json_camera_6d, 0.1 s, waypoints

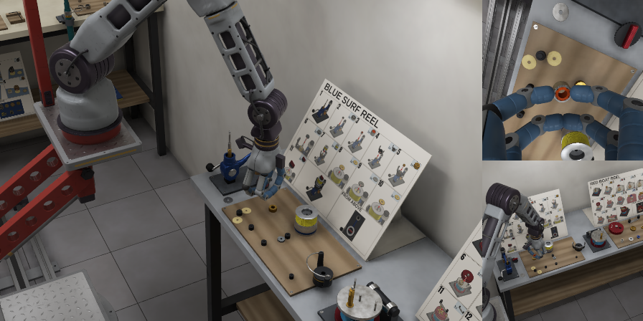R 59 84 1676, -1 82 57, 61 -45 65, 16, tips 18 -16 131, 18 16 131, -18 6 130, -18 -6 130. Base. Camera 1105, 1 -82 -58
{"arm": {"position": [0.059, 0.084, 1.676], "rotation": [-0.793, -0.357, 0.495, 0.610, -0.449, 0.653], "gripper": 0.016, "thumb": [0.018, -0.016, 0.131], "index": [0.018, 0.016, 0.131], "middle": [-0.018, 0.006, 0.130], "ring": [-0.018, -0.006, 0.130]}, "base": [0.000, 0.000, 0.000]}

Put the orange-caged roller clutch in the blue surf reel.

{"arm": {"position": [0.038, 0.032, 1.686], "rotation": [-0.787, -0.364, 0.498, 0.617, -0.446, 0.648], "gripper": 0.002, "thumb": [0.018, -0.010, 0.127], "index": [0.018, 0.006, 0.126], "middle": [-0.018, -0.002, 0.125], "ring": [-0.018, 0.002, 0.125]}, "base": [0.000, 0.000, 0.000]}
